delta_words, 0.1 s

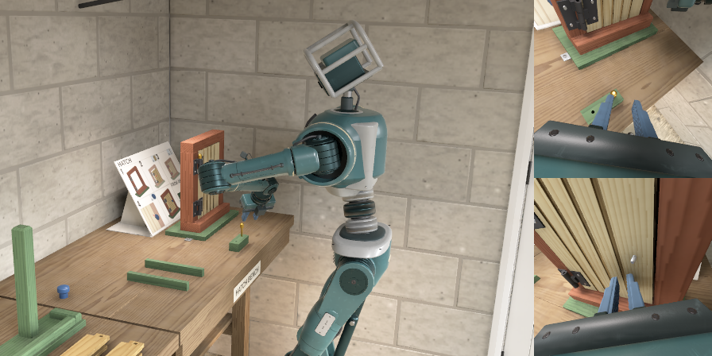R -161 662 2360, -93 36 -11, -12 0 99, 15. L -35 693 2102, -26 76 60, 91 -2 42, 33. Base. Camera 804, 1 25 97, 100 -4 0

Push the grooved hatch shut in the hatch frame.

R left 4 near 2 tipaway 0 close 1 L right 0 tipaway 0 B500500500
